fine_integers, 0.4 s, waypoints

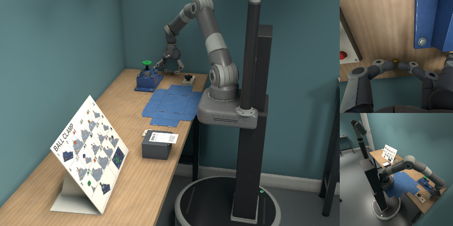R 437 -507 18, 0 -3 -100, 99 -15 0, 8, tips 0 -17 159, 30 125 157, 0 14 161, -30 125 157. Base. Camera -110 1823 953, 21 -87 -45, -97 -23 -1
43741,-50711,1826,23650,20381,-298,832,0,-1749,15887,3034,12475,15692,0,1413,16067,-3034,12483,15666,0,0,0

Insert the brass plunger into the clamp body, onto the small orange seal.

43743,-50723,2338,23654,20383,-297,0,0,-1487,15619,3034,11363,16570,0,912,15717,-3034,11352,16565,11,0,-3
